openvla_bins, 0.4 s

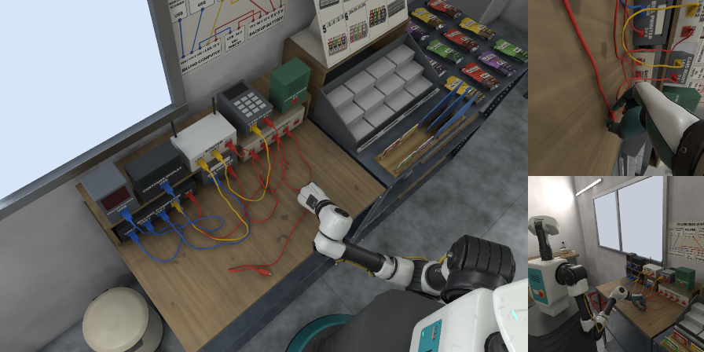R 166 64 1275, 33 -15 93, -86 -46 23, 11, tips 15 29 124, 15 66 125, 6 44 74, -10 40 66, -22 39 60. Base. Camera 1967, 5 -50 -86

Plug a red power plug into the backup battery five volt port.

129 129 129 128 128 128 7 128 130 128 129 124 128 128 128 128 128 128 128 128 128 128 128 128 128
